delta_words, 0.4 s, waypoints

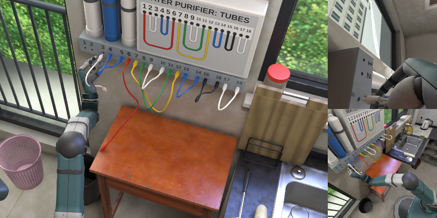R -216 1221 1240, 57 -44 69, -73 -65 19, 4, tips 14 33 124, 16 57 125, 7 45 62. Base. Camera 1649, 3 78 63, 100 -4 0

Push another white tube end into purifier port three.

R right 3 up 1 away 5 tipnear 1 close 4t502512497i501489496m500500500 B500500500
